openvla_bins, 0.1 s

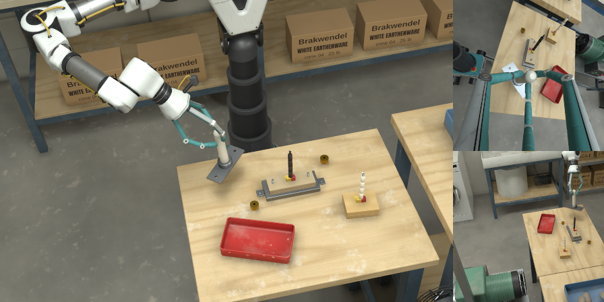R -21 -34 1817, 68 52 51, -7 74 -67, 22, tips 0 -18 199, 13 8 199, -16 8 199. Camera 1519, -8 -68 -73

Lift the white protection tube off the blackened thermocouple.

129 137 138 128 128 128 10 128 128 128 128 128 128 128 128 128
